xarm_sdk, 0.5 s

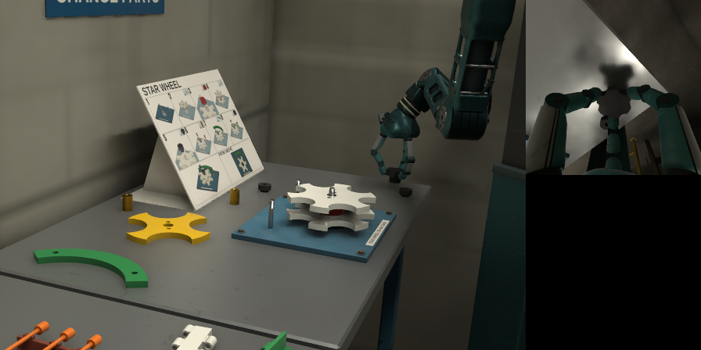R 416 -128 45, 1 1 -100, -66 -75 -1, 44, tips 0 -29 151, 26 15 151, -27 16 152. Base. Camera -835 1118 485, 80 -54 -26, -54 -84 5
arm.set_servo_cartesian([416.2, -128.0, 44.9, -179.5, -0.1, -41.3])
arm.set_gripper_position(251)
arm.move_thumb(0.0, -28.7, 151.4)
arm.move_index(26.4, 15.2, 151.4)
arm.move_middle(-27.0, 15.6, 151.6)
base.move(0.0, 0.0, 0.0)

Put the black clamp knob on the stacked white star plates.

arm.set_servo_cartesian([373.9, -45.5, 78.0, -179.7, -0.2, -25.5])
arm.set_gripper_position(165)
arm.move_thumb(0.0, 3.4, 134.2)
arm.move_index(-11.7, -7.2, 126.0)
arm.move_middle(11.7, -6.7, 125.2)
base.move(-0.1, 0.0, 0.0)
